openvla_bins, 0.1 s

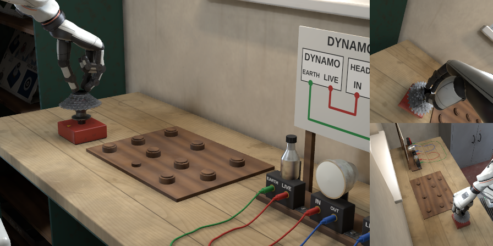R -287 -107 1700, -1 95 31, 79 -18 58, 11, tips 22 50 176, 33 83 178, 9 82 178, -14 57 94, -31 55 85. Camera 581, -1 -95 -31

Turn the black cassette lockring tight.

128 128 128 129 156 138 23 128 128 128 128 128 128 129 128 128 128 128 128 128 128 128
